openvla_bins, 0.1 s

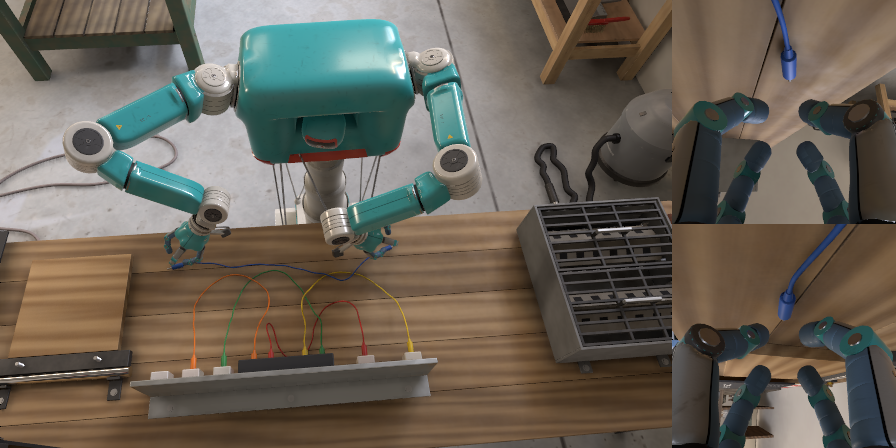R -411 82 1225, -59 59 55, -21 54 -81, 33, tips 0 -23 123, 23 0 123, 0 24 123, -23 0 123. L 129 44 1236, 59 18 79, -76 -19 62, 32, tips 0 23 123, 23 0 123, 0 -23 123, -23 0 123. Base. Camera 2015, 1 -48 -88

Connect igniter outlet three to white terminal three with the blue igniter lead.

128 129 129 128 128 128 68 128 128 128 128 128 128 128 128 128 128 128 128 127 129 131 128 127 126 66 128 128 128 128 128 128 128 128 128 128 128 128 128 128 128
